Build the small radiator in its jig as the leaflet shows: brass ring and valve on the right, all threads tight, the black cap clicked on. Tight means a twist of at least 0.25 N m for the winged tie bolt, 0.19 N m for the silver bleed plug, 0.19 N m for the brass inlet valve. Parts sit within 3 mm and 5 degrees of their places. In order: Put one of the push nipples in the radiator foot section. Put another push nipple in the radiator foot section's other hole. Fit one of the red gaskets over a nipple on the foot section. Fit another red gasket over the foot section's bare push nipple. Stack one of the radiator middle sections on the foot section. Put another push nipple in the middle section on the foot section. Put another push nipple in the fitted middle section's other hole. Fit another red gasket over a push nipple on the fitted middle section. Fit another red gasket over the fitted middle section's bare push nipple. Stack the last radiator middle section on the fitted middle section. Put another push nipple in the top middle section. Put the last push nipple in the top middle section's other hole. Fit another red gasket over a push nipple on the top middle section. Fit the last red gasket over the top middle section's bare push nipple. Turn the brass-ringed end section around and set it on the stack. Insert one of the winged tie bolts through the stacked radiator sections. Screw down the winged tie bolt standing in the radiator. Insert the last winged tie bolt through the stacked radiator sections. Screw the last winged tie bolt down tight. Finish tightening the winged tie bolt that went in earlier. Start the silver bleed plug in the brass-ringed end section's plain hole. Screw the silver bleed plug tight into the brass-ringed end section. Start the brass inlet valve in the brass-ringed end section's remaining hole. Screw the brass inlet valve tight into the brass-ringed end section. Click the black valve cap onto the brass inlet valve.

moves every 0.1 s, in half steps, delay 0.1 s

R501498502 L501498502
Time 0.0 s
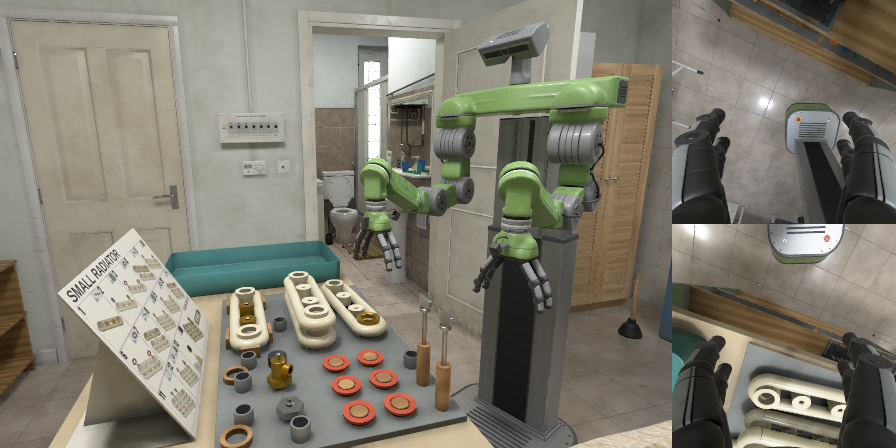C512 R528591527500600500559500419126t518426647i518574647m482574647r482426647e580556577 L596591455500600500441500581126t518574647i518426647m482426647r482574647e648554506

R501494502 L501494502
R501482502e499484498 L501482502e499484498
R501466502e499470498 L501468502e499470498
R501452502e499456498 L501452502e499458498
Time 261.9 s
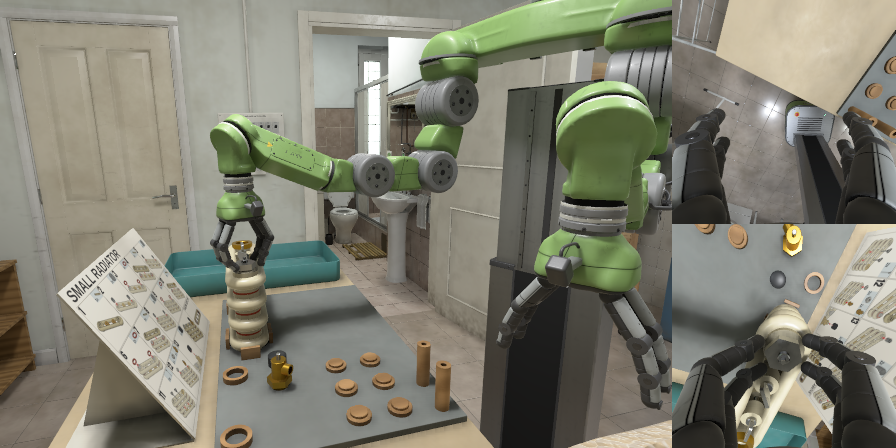C512 R449564446500600501435500424041t518471647i518528646m482528646r482471646e518522475 L565565348500600500437500577126t518574647i518426647m482426647r482574647e614530402

R503498500500384500500i500500501
R503500500500384500500
R503498500500384500500
R503498500500384500500
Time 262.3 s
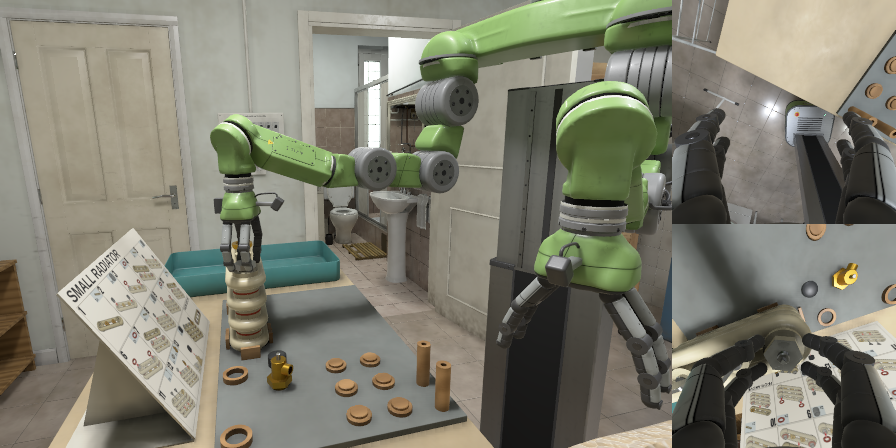C512 R449565446500600500503501400041t518471647i518529647m482528646r482471646e519519475 L565565348500600500437500577126t518574647i518426647m482426647r482574647e614530402

R503498500500384500500
R503498500500384500500
R502498503500384500500
R502498503500384500500e500490500
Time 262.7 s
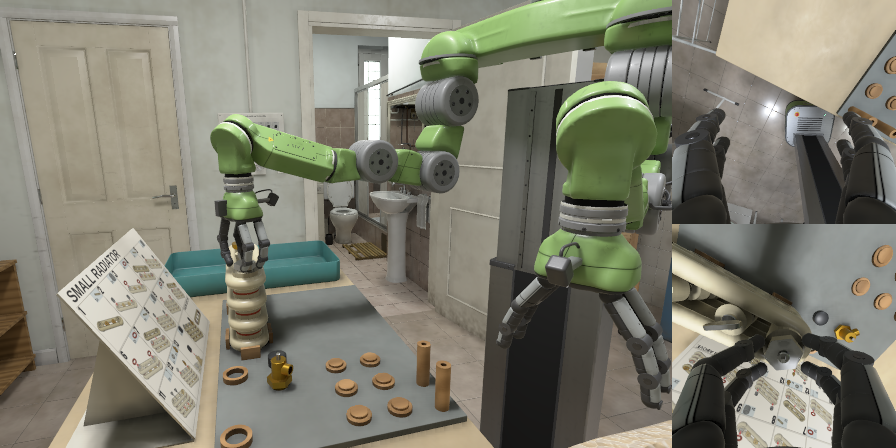C512 R449565446500600500582500443041t518471647i518528647m482528646r482471646e520514476 L565565348500600500437500577126t518574647i518426647m482426647r482574647e614530402

R503498500500384500500e497498500
R503498500500384500500e496502498
R503498500500384500500e497502500
R503498500500384500500
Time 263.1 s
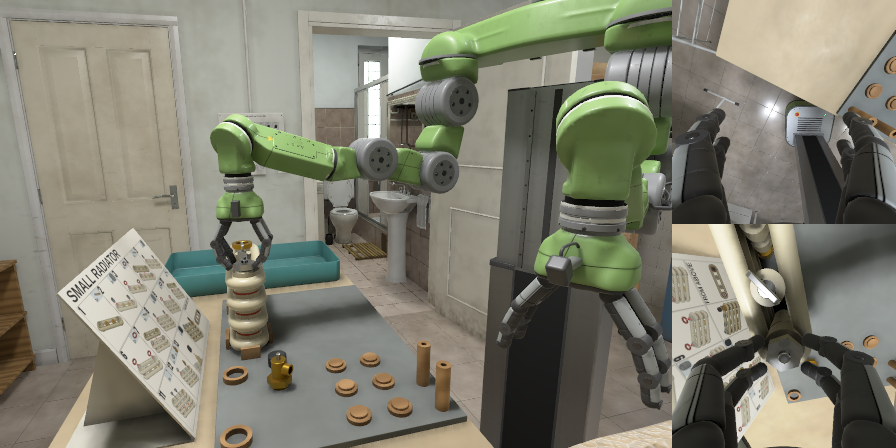C512 R449564446500600500597500523041t518471647i518528647m482528646r482471646e520514476 L565565348500600500437500577126t518574647i518426647m482426647r482574647e614530402

R503498500500384500500e497498500
R503498500500384500500e497504500
R502500503500384500500
R501498502498384501500
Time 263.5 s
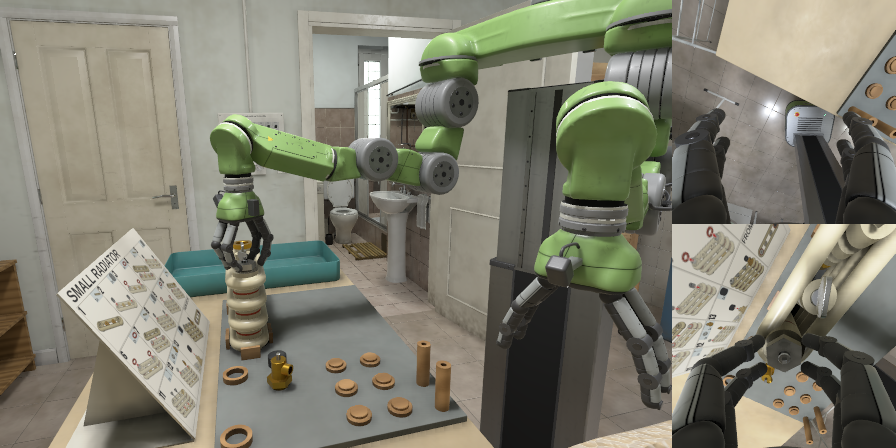C512 R449565446500600500557500582041t518471647i518528647m482528646r482471646e520514476 L565565348500600500437500577126t518574647i518426647m482426647r482574647e614530402

R503498500498384501500
R503498500500384500500
R504498502500384500500
R503498500500388500500
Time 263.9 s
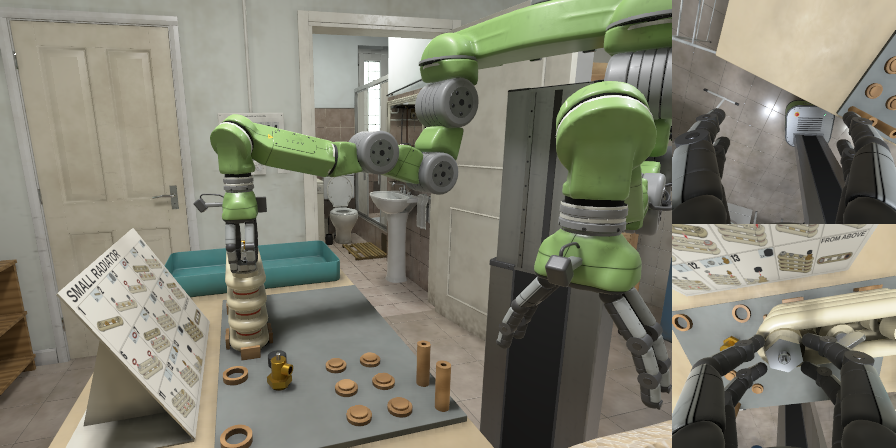C512 R449564446500600500477500597041t518471647i518528647m482528646r482471646e520510476 L565565348500600500437500577126t518574647i518426647m482426647r482574647e614530402

R501498502500408500500
R503498500500430500500t500503500i500496500m500498501r500502501
R503500500500462500500t500505500i500494500m500496501r500508501
R504502502500486500500t500506500i500494500m500495500r500510500
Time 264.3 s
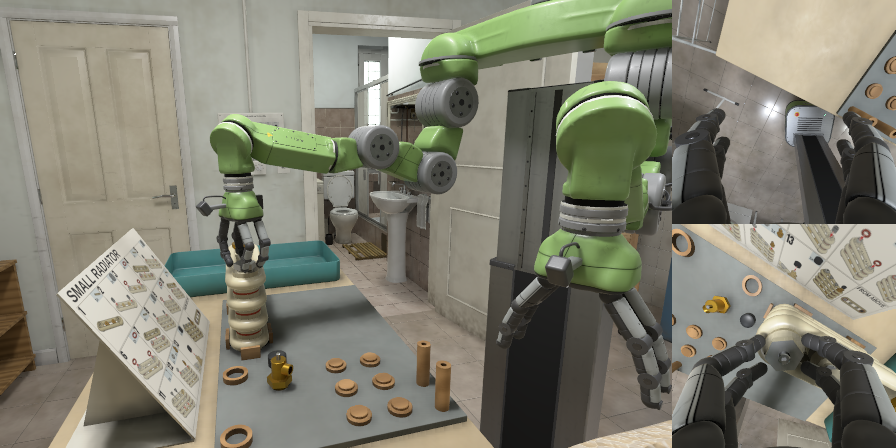C512 R449565446500600500426500567038t518473647i518527647m482527647r482472647e520508476 L565565348500600500437500577126t518574647i518426647m482426647r482574647e614530402

Rt500505500i500494500m500494500r500506500
Ri500498500m500497500
Rt500506498i500490497m500490497r500509497
R501498502500504500500t500512495i500482493m500483493r500518493
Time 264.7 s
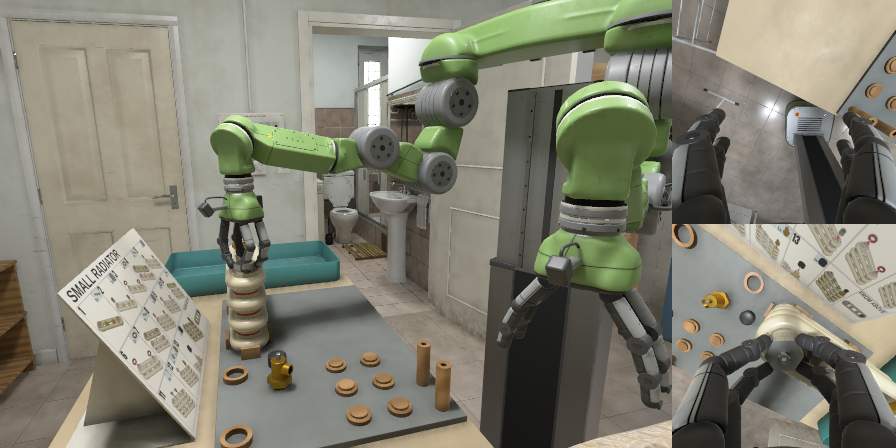C512 R449565446500600500424500565027t518479647i518521647m482522647r482479647e521508476 L565565348500600500437500577126t518574647i518426647m482426647r482574647e614530402

R501498502500524500500t500508497i500486495m500488496r500514495
R503496500500550500500i500488496
R503496500500582500500t500509497i500486495m500488496r500514495
R503498500500604500500m500487496r500515495
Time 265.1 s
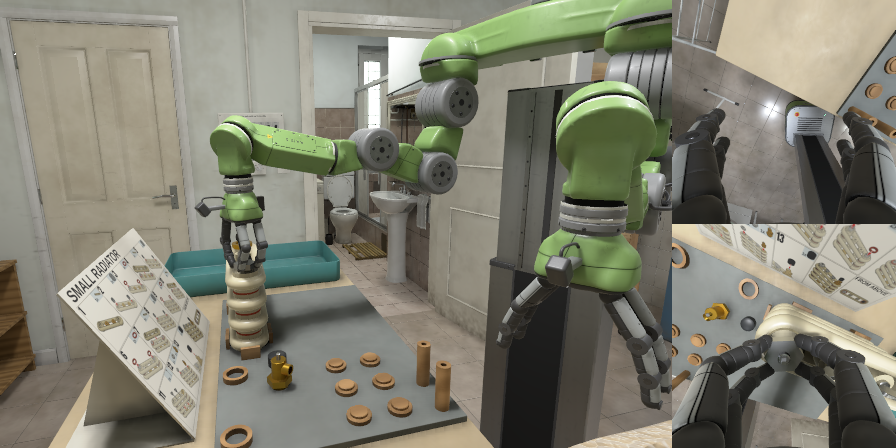C512 R449565446501600500450500587022t518481646i518519646m482519646r482482646e520510476 L565565348500600500437500577126t518574647i518426647m482426647r482574647e614530402

R503498500501614502500t500510497i500484494m500485495r500516494
R503498500501616502500t500511496i500483493m500484494r500517493
R503498500500616500500
R501498502500616500500t500510496m500485494
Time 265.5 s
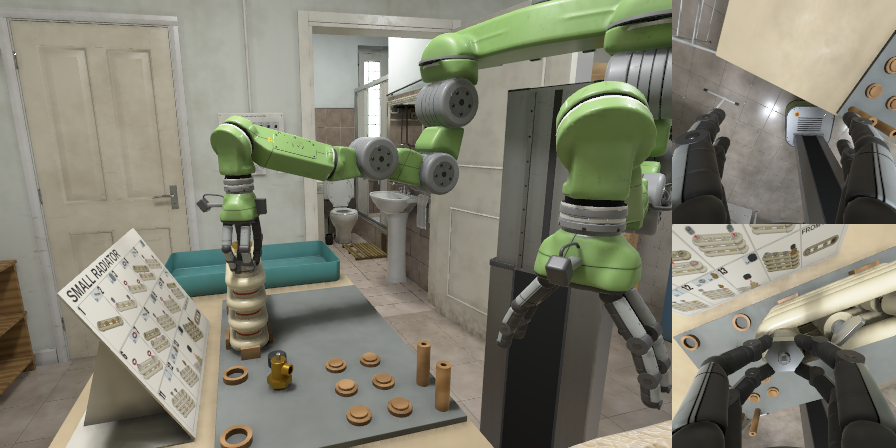C512 R449565446500600500530500595022t518481646i518519646m482519646r482482646e520515476 L565565348500600500437500577126t518574647i518426647m482426647r482574647e614530402

R503498500500616500500i500484494r500516494
R503496500501616502500m500486495
R503498500500616500500
R503498500500616500500
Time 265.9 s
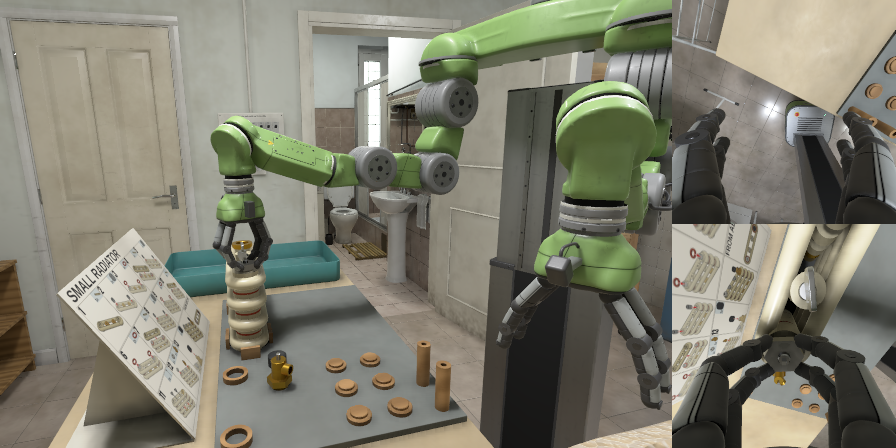C512 R449565446500600500586500551022t519481646i518519646m482519646r482482646e519519476 L565565348500600500437500577126t518574647i518426647m482426647r482574647e614530402

R503498500500616500500
R503498500500616500500
R503498500500616500500
R503498500500616500500e493506497
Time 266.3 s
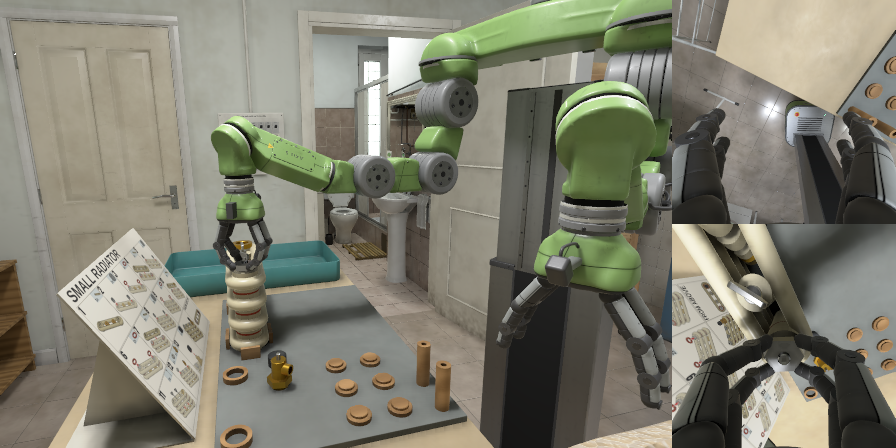C512 R449565446500600500592500461022t519481646i518519646m482519646r482482646e518525475 L565565349500600500437500577126t518574647i518426647m482426647r482574647e614530402

R503498500500616500500
R503498500500616500500e495500496
R503498500500616500500e495498496 L503500500
R503498500500616500500e497494495
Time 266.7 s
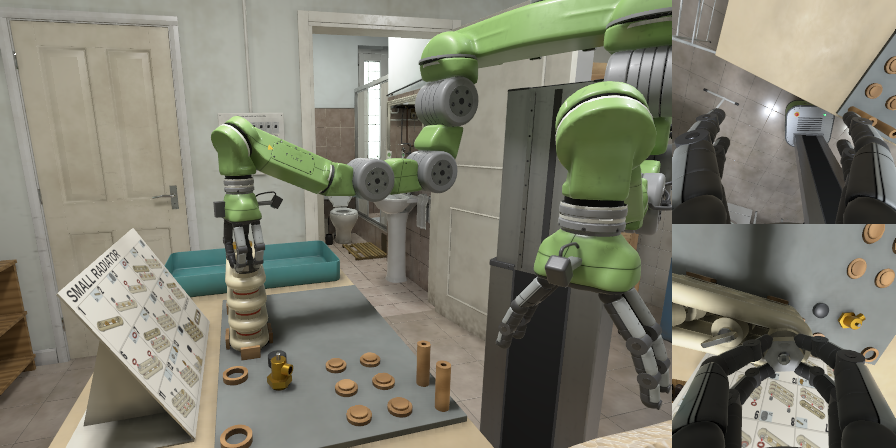C512 R449565446500600500533500406022t519481646i518519646m482519646r482482646e518525475 L565565349500600500437500577126t518574647i518426647m482426647r482574647e614530402

R503498500500618500500e495498496
R503498500500618500500e495498496
R503498500500616500500e496498498
R503498500500616500500e496498498
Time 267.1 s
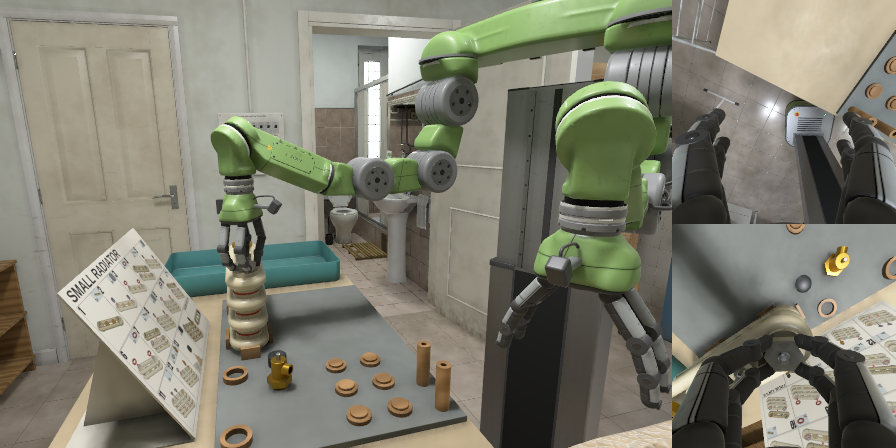C512 R449566446500600500461500408022t519481646i518519646m482519646r482482646e518525475 L565565349500600500437500577126t518574647i518426647m482426647r482574647e614530402

R503498500500616500500e496500498
R503498500500616500500e497500500
R503498500500616500500e496500498
R503498500500616500500
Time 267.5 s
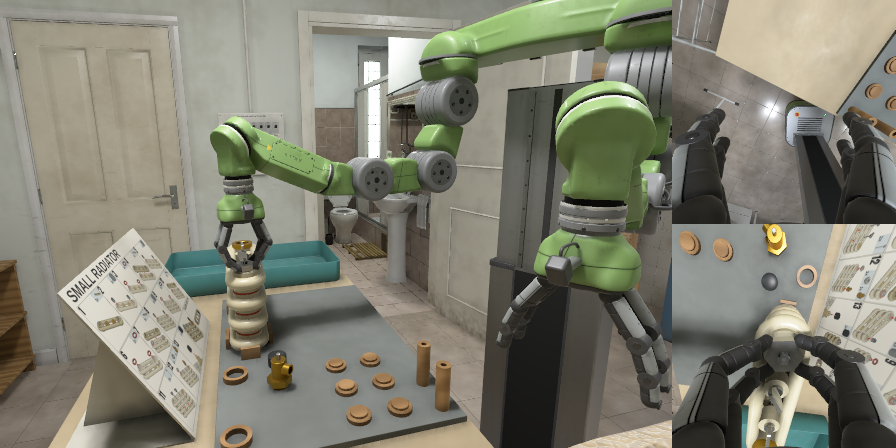C512 R449566446501600500406501466022t519481646i518519646m482519646r482482646e517525475 L565565349500600500437500577126t518574647i518426647m482426647r482574647e614530402

R503498500500618500500e496512498
R503498500501614502500
R503498500501594502500
R503498500500568500500
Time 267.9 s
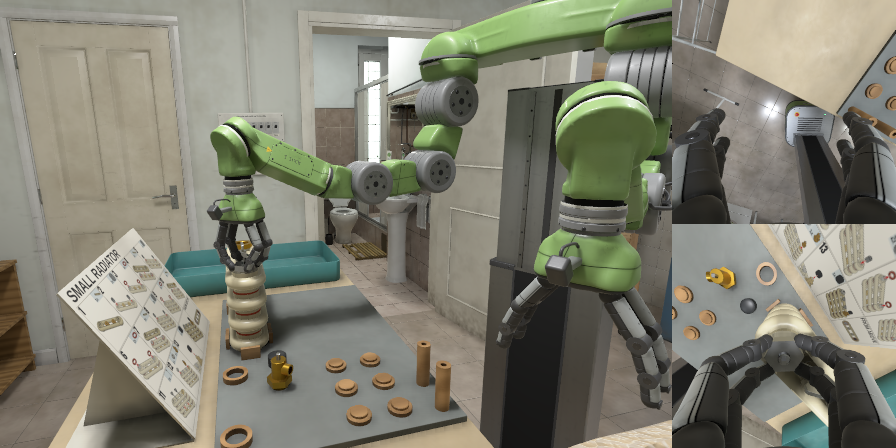C512 R449566446500600500411500546022t519481646i518519646m482519646r482482646e517527475 L565565348500600500437500577126t518574647i518426647m482426647r482574647e614530402

R503498500498538501500
hold
R503498500500502500500
hold
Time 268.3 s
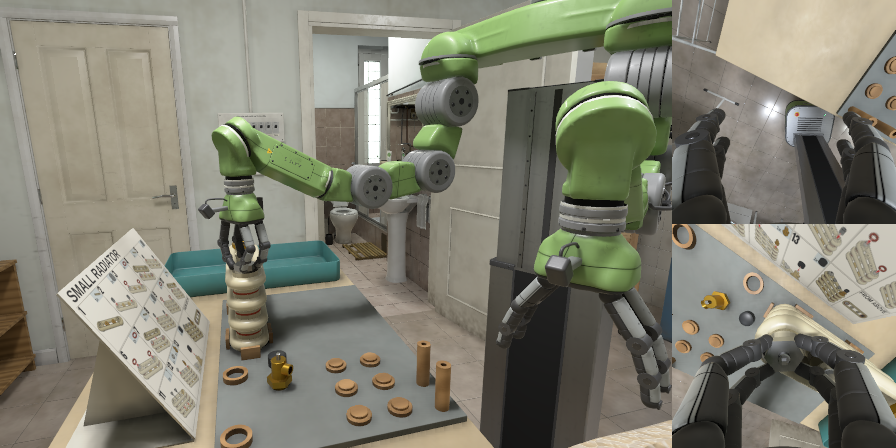C512 R449566446500600500424500565022t519481646i518519646m482519646r482482646e517530474 L565565348500600500437500577126t518574647i518426647m482426647r482574647e614530402

hold
R503496500t500507498i500487496m500489497r500513496
Rt500503499i500496499m500496499r500504499
Rt500499500i500501500m500501500r500499500
R501496502500496500500t500499500i500501500m500501500r500499500
R501496502500476500500t500498500i500501500m500502500r500498500
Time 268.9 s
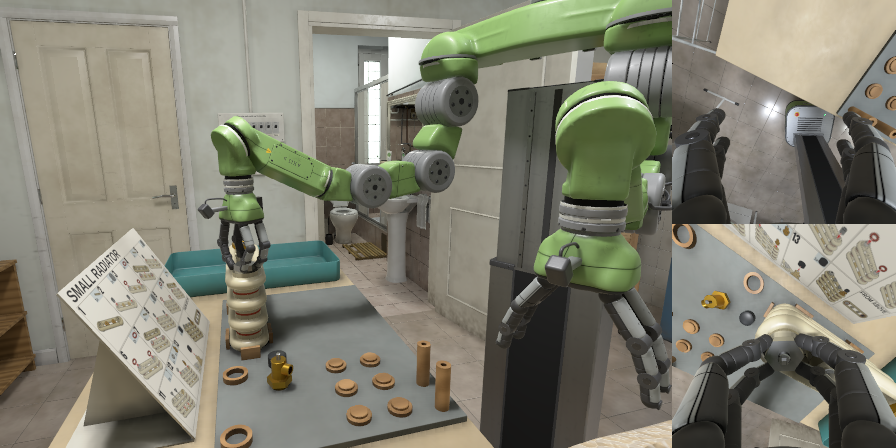C512 R449566446500600500424500565025t519480646i518520647m482520646r482480646e516529474 L565565348500600500437500577126t518574647i518426647m482426647r482574647e614530402

R503496500500450500500t500498500i500502500m500502500r500498500
R503498500500420500500t500494500i500506500m500506500r500494500
R503498500500398500500t500494500i500508499m500506500r500493499
R503498500500386500500i500507499m500505500r500493499
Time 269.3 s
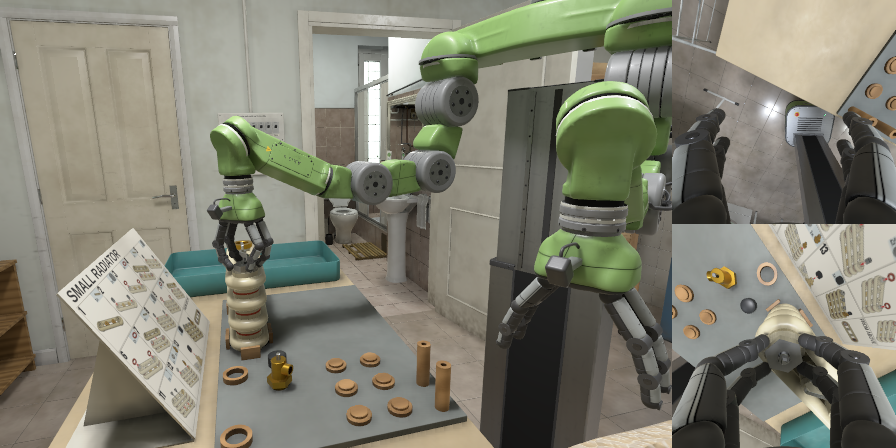C512 R449565446501600500404500528034t519475646i518525647m482524646r482475647e517527474 L565565348500600500437500577126t518574647i518426647m482426647r482574647e614530402

R503498500500384500500t500498500i500503500m500503500r500497500
R503500500500384500500
R501498502500384500500i500499501
R501498502500384500500r500501500
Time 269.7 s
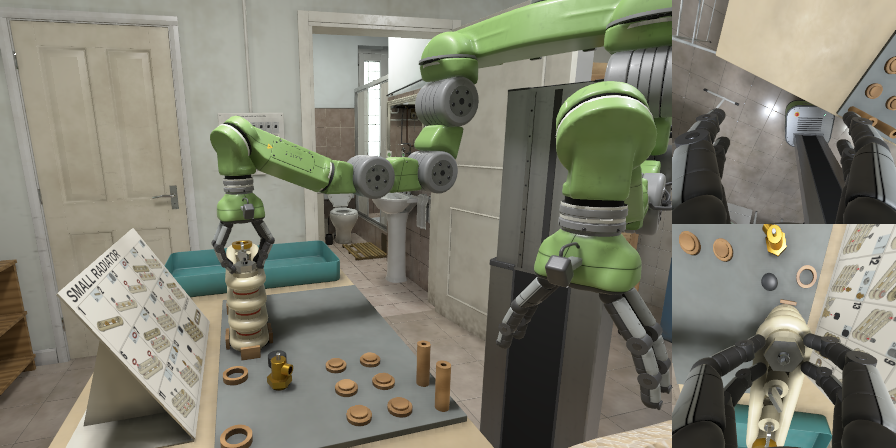C512 R449565446500600501421500439041t519472646i518529646m482528646r482471646e518523475 L565565348500600500437500577126t518574647i518426647m482426647r482574647e614530402

R501498502500384500500
R503498500499384498500
R503498500499384498500
R503498500500384500500
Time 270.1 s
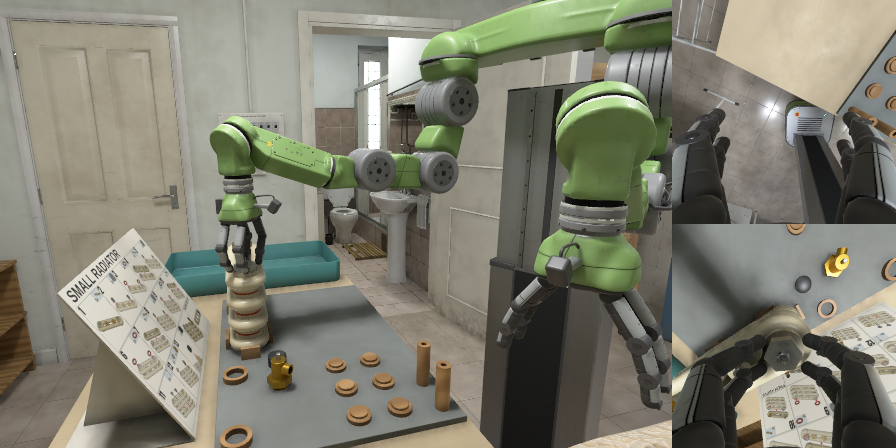C512 R449565446500600500492500400041t519472646i518529647m482528646r482471646e519519475 L565565348500600500437500577126t518574647i518426647m482426647r482574647e614530402

R504498502500386500500
R503498500498386501500e504474502 Le499502498
R501498502498384501500
R503498500500384500500e500494500
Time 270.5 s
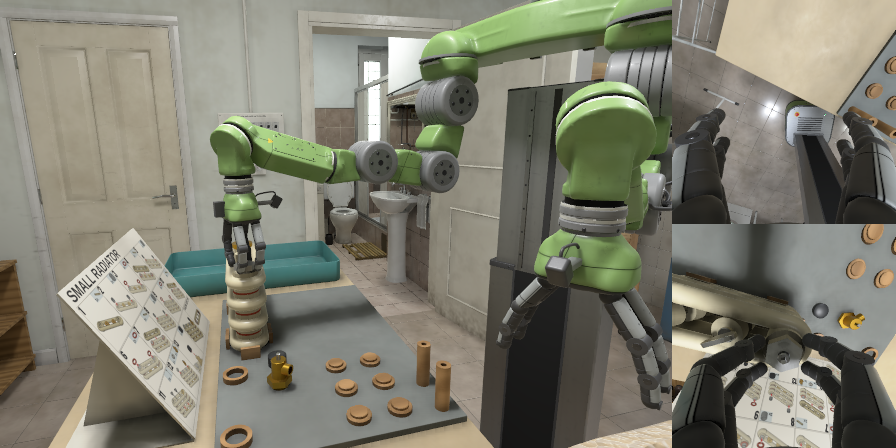C512 R449565446500600500561500420041t519472646i518529647m482528646r482471646e520516476 L565565348500600500437500577126t518574647i518426647m482426647r482574647e614530402

R504500502500384500500
R503498500500384500500e499502498
R501496502500384500500
R503498500500384500500e499500498
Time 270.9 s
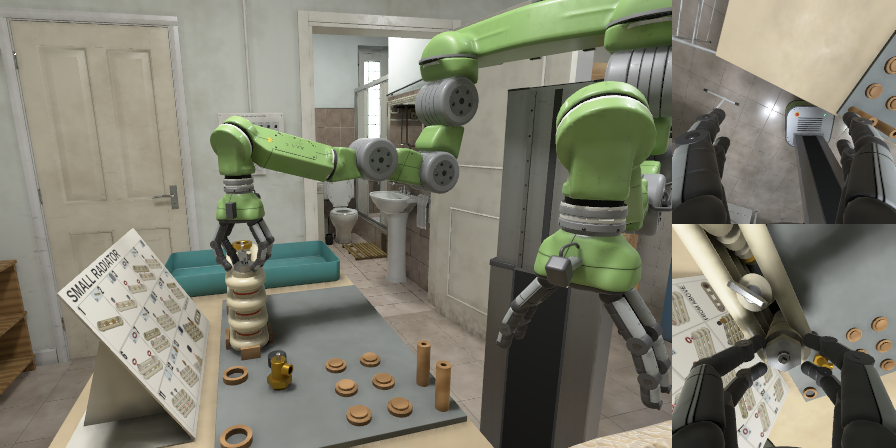C512 R449565446500600500600500492041t519472646i518529647m482528646r482471646e520514476 L565565348500600500437500577126t518574647i518426647m482426647r482574647e614530402

R503498500498384501500e499504498
R504498502498384501500e499506498
R502496503498384501500
R501498502500384500500
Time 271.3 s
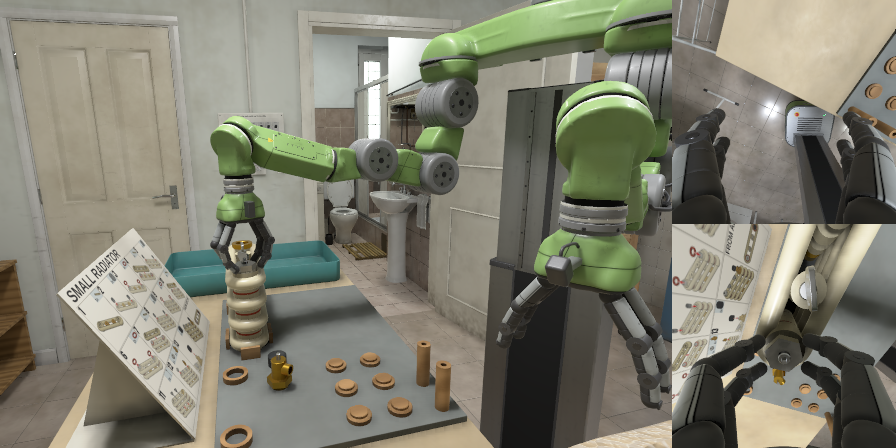C512 R449565446500600499573500568041t519472646i518529647m482528646r482471646e520515476 L565565348500600500437500577126t518574647i518426647m482426647r482574647e614530402

R503500500500384500500
R503498500500384500500
R503498500498384501500
R503498500498384501500
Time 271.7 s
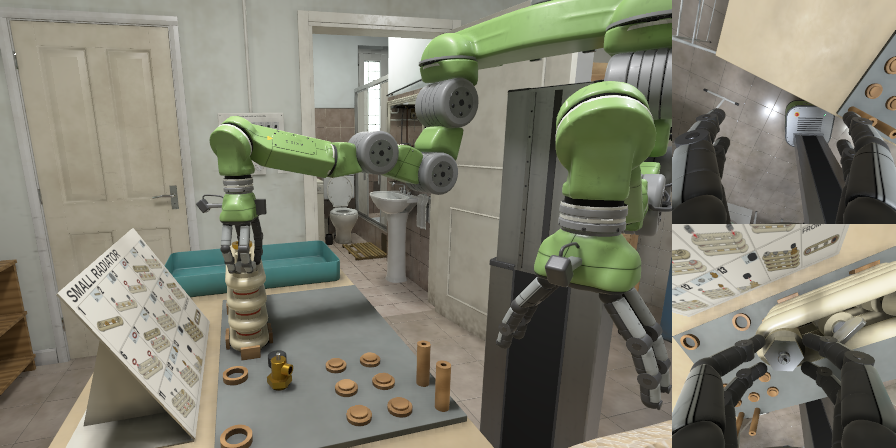C512 R449565446501600500488500599041t519472646i518529647m482528646r482471646e520510476 L565565348500600500437500577126t518574647i518426647m482426647r482574647e614530402

R502498503500388500500
R501498502500406500500
R501498502500430500500t500502500i500497499m500498500r500502500
R503500500500462500500t500507500i500494499m500496500r500508500
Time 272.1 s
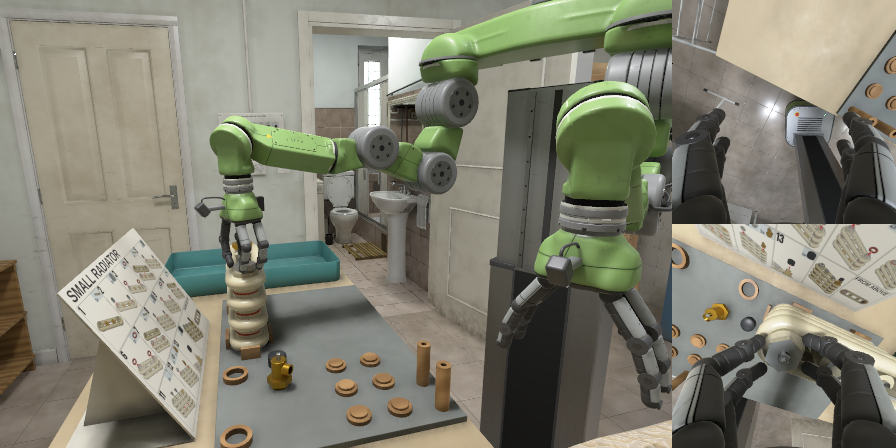C512 R449565446501600500432500573041t519472646i518529647m482528646r482471646e520508476 L565565348500600500437500577126t518574647i518426647m482426647r482574647e614530402

R503500500t500504500i500495500m500496500r500510500
Rt500504500i500496500m500496500r500505500
Rt500504500i500496500m500496500r500504500
Ri500495500m500496500r500500501
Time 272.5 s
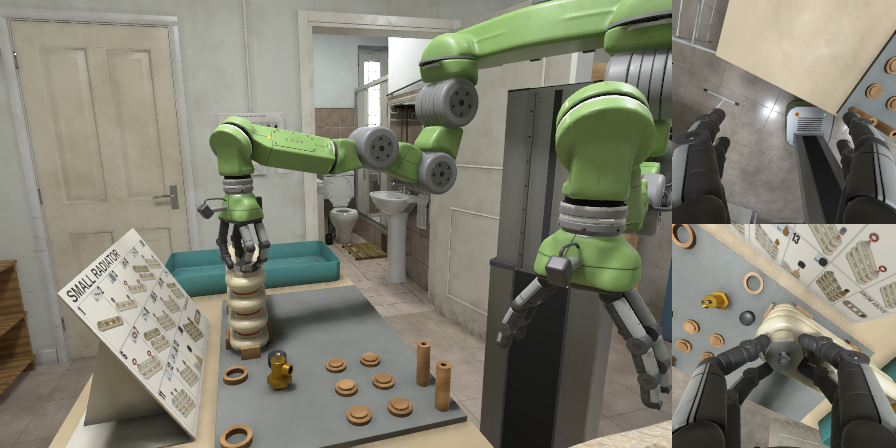C512 R449565446501600500424500565029t519478646i518523646m482524646r482479647e520508476 L565565348500600500437500577126t518574647i518426647m482426647r482574647e614530402

R503500500500504500500m500496500r500499500
R503500500500524500500t500506498i500490497m500490497r500512496
R503500500500550500500t500513495i500481492m500481492r500522491
R503500500500582500500t500514494i500480491m500479491r500522491
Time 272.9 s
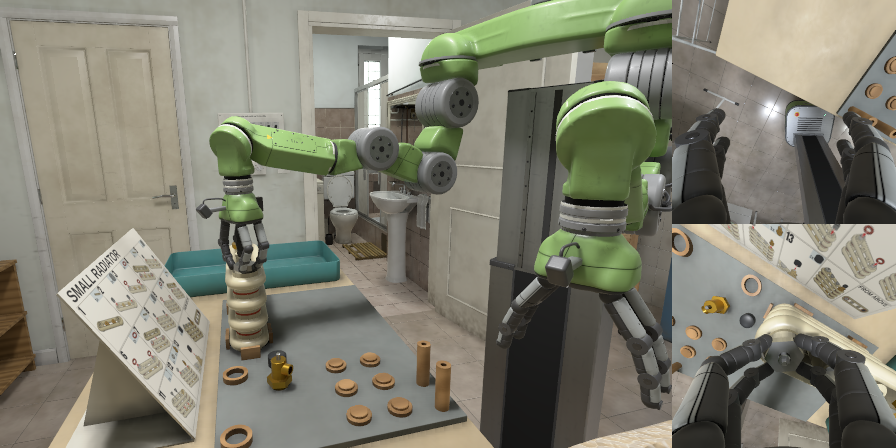C512 R449566446501600500437500578021t519481646i518518646m482520646r482482646e520509476 L565565348500600500437500577126t518574647i518426647m482426647r482574647e614530402

R504498502501606502500t500509497i500487495m500486495r500514495
R504498502501616502500
R503498500500618500500t499510496i500486494m500485494r500516494
R503498500500618500500t499511496i500484494m500483494r500517494
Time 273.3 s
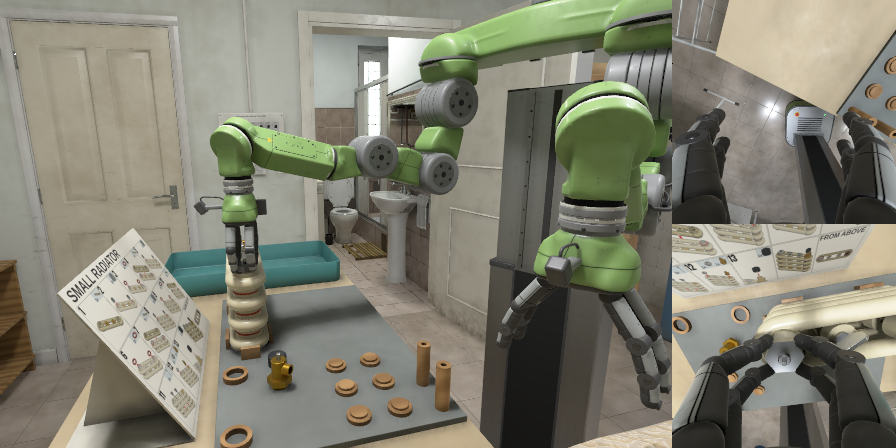C512 R449566446500600500500500600021t519482646i518518645m482520646r482482646e520513476 L565565348500600500437500577126t518574647i518426647m482426647r482574647e614530402

R503498500500618500500i500483493m500482493r500518493
R503498500501618502500r500517493
R503498500501620502500
R503498500500620500500
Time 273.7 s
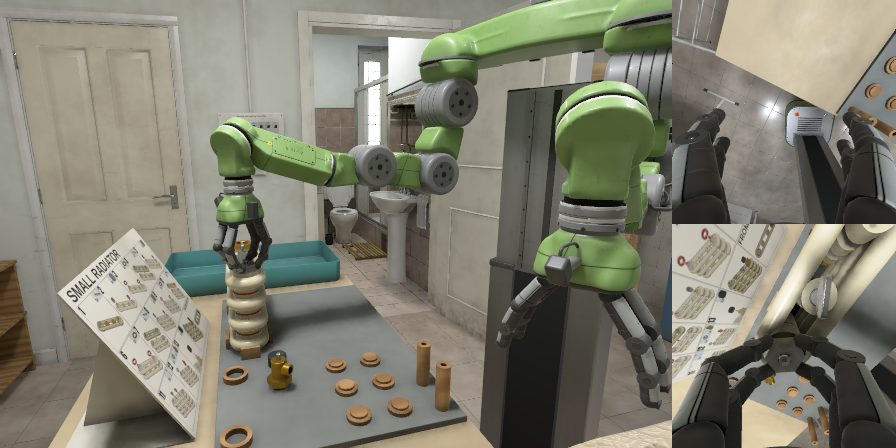C512 R449566446500600500576500566021t518482646i518518645m482520645r482482646e519518476 L565565349500600500437500577126t518574647i518426647m482426647r482574647e614530402

R503498500500618500500
R503498500500618500500
R503498500500618500500
R503498500500618500500
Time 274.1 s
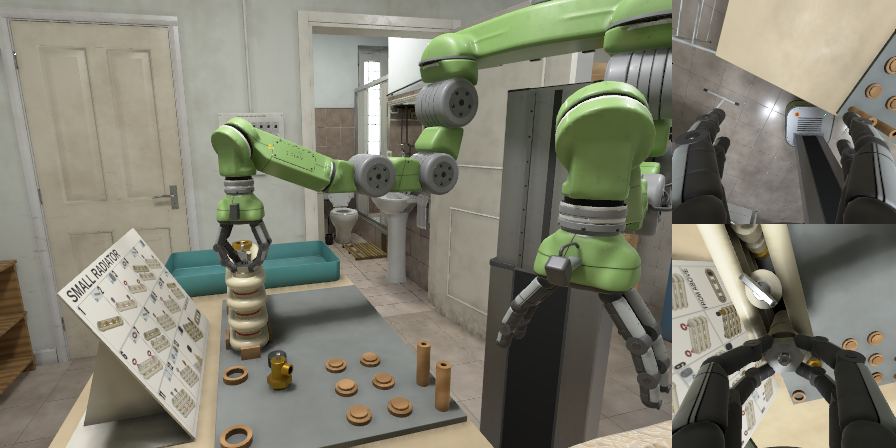C512 R449566446500600500599500486021t518482646i518518645m482520645r482482646e519523475 L565565349500600500437500577126t518574647i518426647m482426647r482574647e614530402

R502498499502620499500e495506496
R502498499502620499500e496496498
R502498499500618500500
R502498499500618500500e496502498
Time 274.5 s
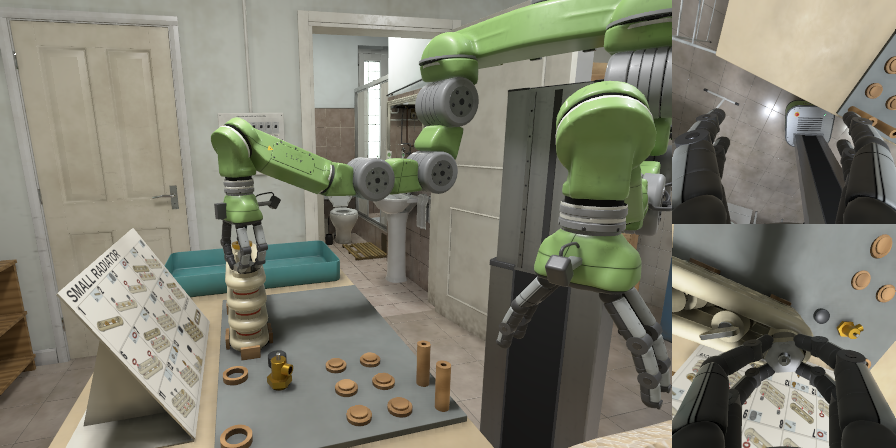C512 R449566446500600500545500411021t518482646i518518645m482520645r482482646e518526475 L565565349500600500437500577126t518574647i518426647m482426647r482574647e614530402

R502498499500618500500e496498498
R500498500500618500500e498496497
R501498502500618500500e496498498
R501498502500620500500e497498500
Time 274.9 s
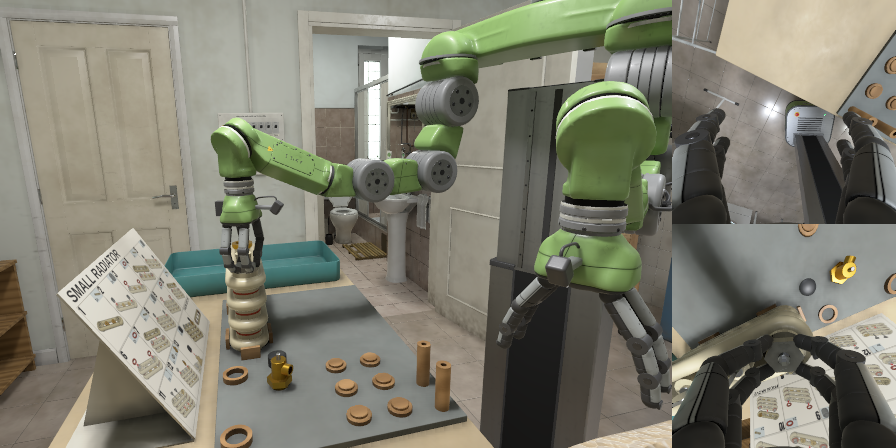C512 R449566446500600500473500404021t518481646i518518645m482519645r482482646e518526475 L565565348500600500437500577126t518574647i518426647m482426647r482574647e614530402

R501498502500620500500e499498498
R501498502500618500500t500512495i500484494m500483494r500517494e499500498
R501498502500618500500e497500500
R501498502500620500500
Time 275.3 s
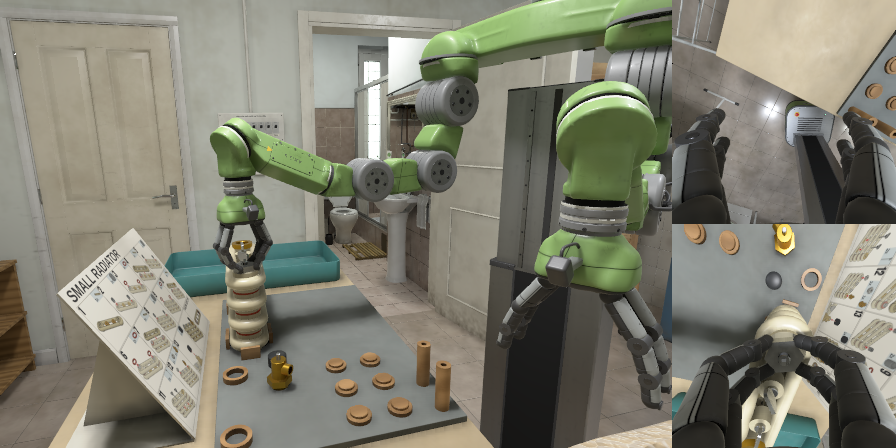C512 R449566446501600500410501457021t519481646i518518645m482519645r482482646e517526475 L565565348500600500437500577126t518574647i518426647m482426647r482574647e614530402

R501500502500618500500
R501500502500614503500e496516498
R501500502501604502500t500510496i500487495m500485495r500515495
R501500502500578500500t500512495i500485494m500483494r500517494
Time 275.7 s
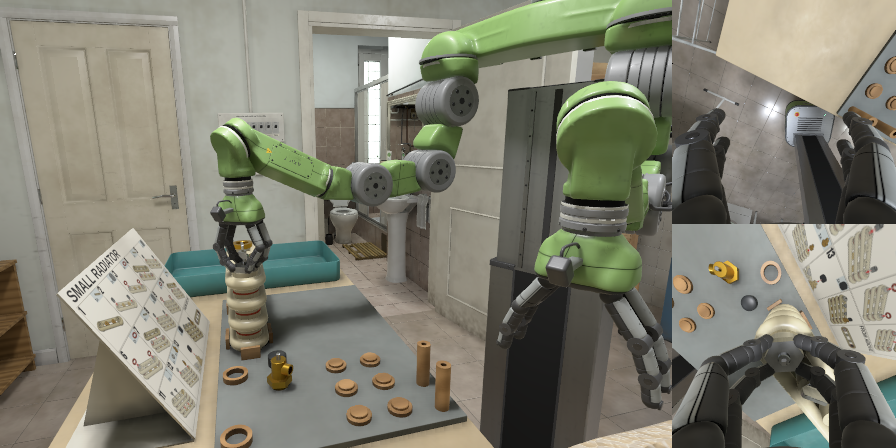C512 R449566446500600500411500546021t519481646i518518645m482520646r482482646e516529474 L565565348500600500437500577126t518574647i518426647m482426647r482574647e614530402

R501500502500552500500i500484494r500516494
R502500503498526501500m500482493r500517494
R504500502498510501500
Rt500513495m500481493
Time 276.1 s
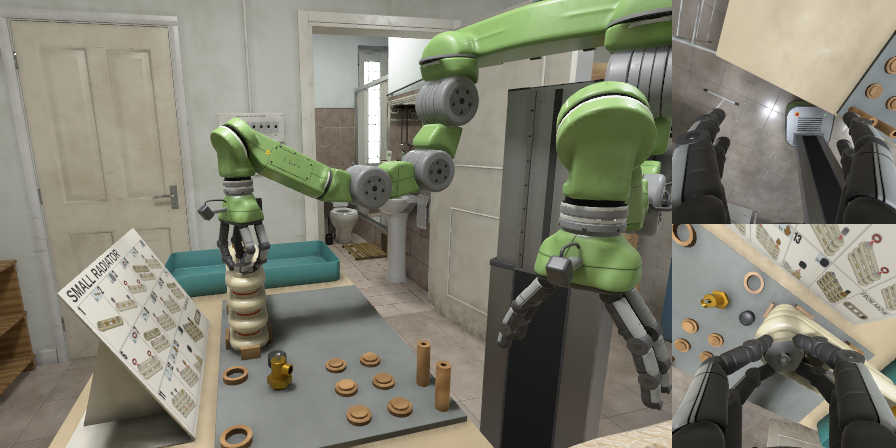C512 R449566446500600500424500565021t519481646i518518645m482520646r482482646e516530474 L565565348500600500437500577126t518574647i518426647m482426647r482574647e614530402

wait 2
Rm500482493
Rt500507497i500492497m500490497r500508497
R501498502t500499500i500499500m500499500r500501500
Ri500501500m500501500r500499500
Rt500499500i500502500m500502500r500499500
R503498500500490500500t500499500i500502500m500502500r500498500
R503498500500472500500t500498500i500503500m500503500r500497500
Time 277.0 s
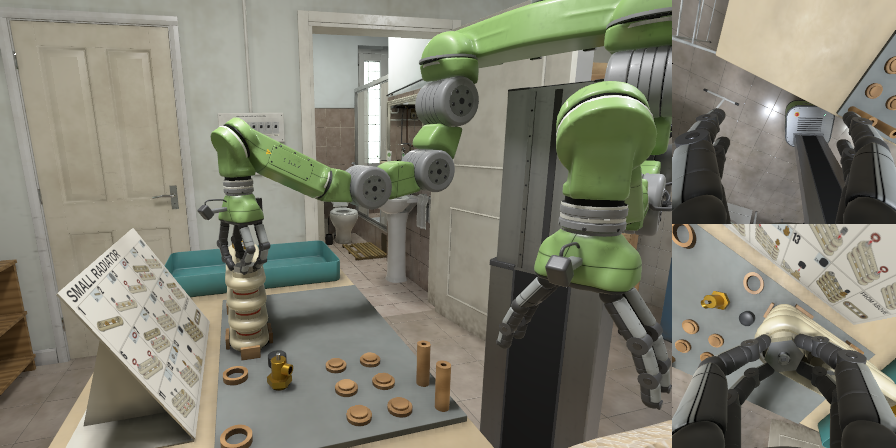C512 R449566446500600500424500565025t519479646i518520646m482522646r482481646e516530474 L565565348500600500437500577126t518574647i518426647m482426647r482574647e614530402

R503498500500446500500t500494500i500508500m500506500r500491500
R504498502500424500500i500509500r500490500
R504498502500410500500i500507501m500504501
R503498500498406501500i500503501r500498501
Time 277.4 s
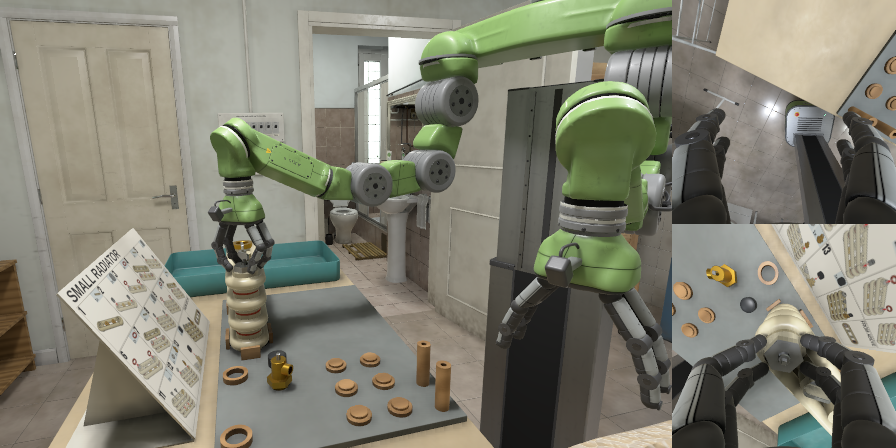C512 R449566446501600500404501527039t519473646i518528646m482527646r482472646e517528474 L565565348500600500437500577126t518574647i518426647m482426647r482574647e614530402

R503498500498414501500t500499501i500500501
R501498502500432500500i500499500
R501498502500456500500t500504500i500495500m500495500r500505500
R501498502500480500500t500506500i500495500r500506500
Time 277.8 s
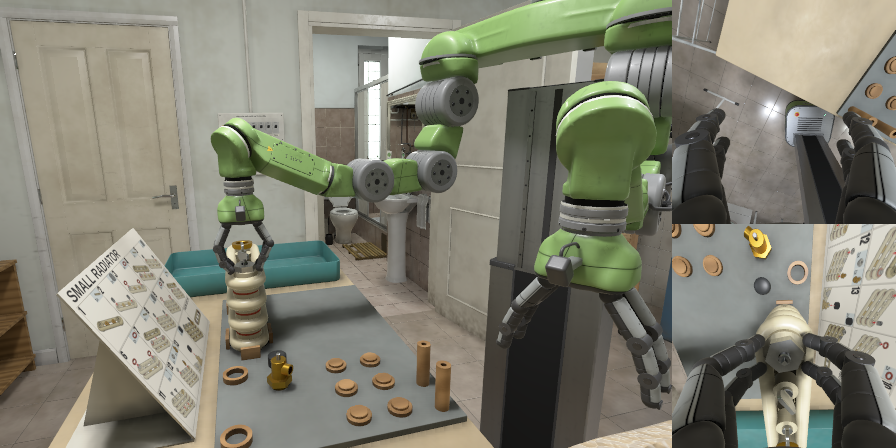C512 R449566446500600500405500469039t519473647i518528647m482528647r482472647e517526475 L565565348500600500437500577126t518574647i518426647m482426647r482574647e614530402

R503500500i500495500m500495500r500506500
Rt500505500i500495500m500495500r500506500
Rt500504500i500495500m500495500r500505500
Rt500503499i500496499m500495499r500506498
R503500500500508500500t500509496i500486495m500486495r500515494
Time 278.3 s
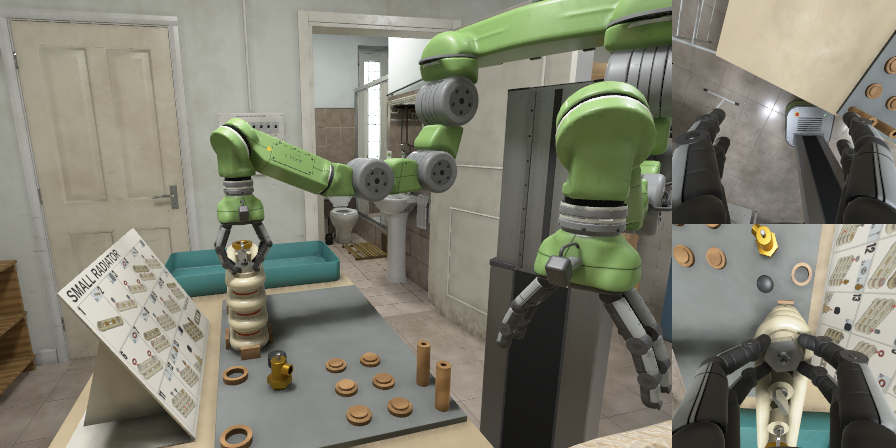C512 R449566446500600500406500467029t519479647i518523647m482523647r482477648e517526475 L565565348500600500437500577126t518574647i518426647m482426647r482574647e614530402

R503500500500520500500t500515494i500477491m500477491r500524490
R503500500500534500500t500517493i500474489m500474489r500527489
R503498500500546500500t500520492i500471487m500470487r500530487
R503498500500548500500i500469486m500469486r500532486
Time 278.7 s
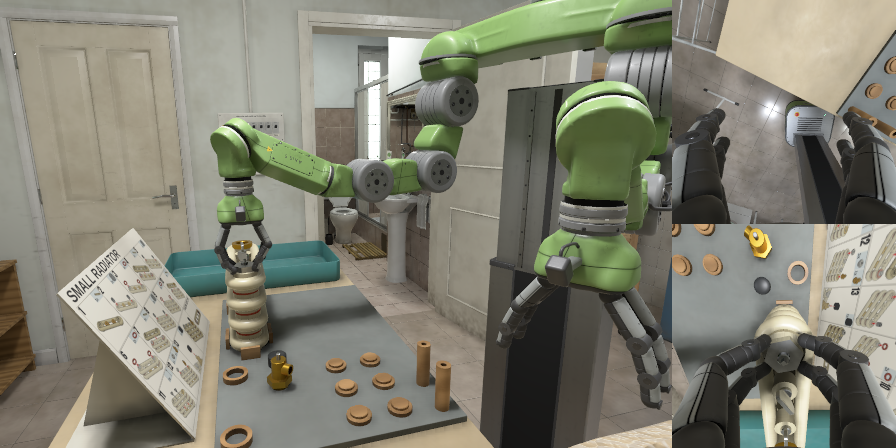C512 R449566446500600500402500478028t519479646i518523647m482523647r482476647e517526475 L565565349500600500437500577126t518574647i518426647m482426647r482574647e614530402

R502498503500538500500t499518492r500533485e496502498
R503498508500524500500t499509496i500474488m500470487r500531487
Rt499504498i500479490m500474489r500528489
Rt499502499i500483492m500477491r500525491
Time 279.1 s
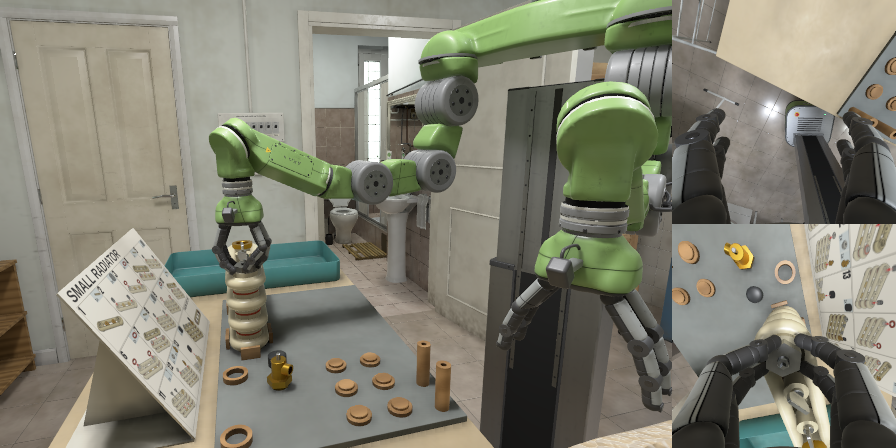C512 R449566445500600501400500501013t519490643i518519647m482525647r482474648e517527474 L565565348500600500437500577126t518574647i518426647m482426647r482574647e614530402

Rt499501500i500485494m500479493r500523492
Rt499500500i500486494m500480493r500522492
R501498509500508500500i500487494m500481493r500521493
Rt500497501i500491496m500485495r500517495
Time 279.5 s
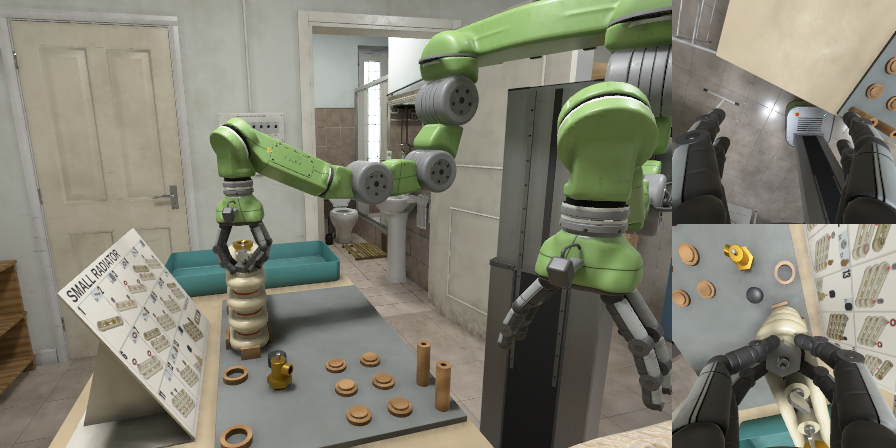C512 R449566445500600500400500501015t519489643i518519647m482525647r482474648e517527474 L565565348500600500437500577126t518574647i518426647m482426647r482574647e614530402

R503496510t500490502i500501498m500495498r500507497
Rt500483503i500509500m500503499r500498499
Rt500485502i500511500m500505499r500496499
Ri500509501m500506500r500494500
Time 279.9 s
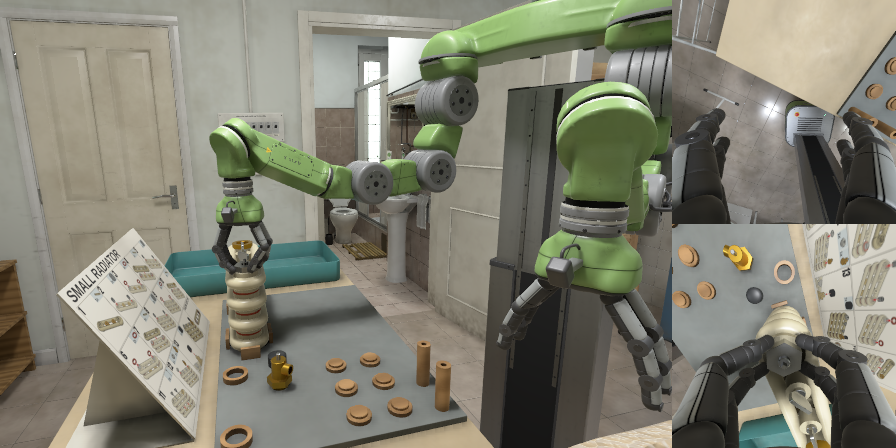C512 R449566446500600500400500503027t518479645i518522646m482525646r482475647e517527475 L565565348500600500437500577126t518574647i518426647m482426647r482574647e614530402

Ri500504500m500504500r500497500
Rm500501500
hold
hold
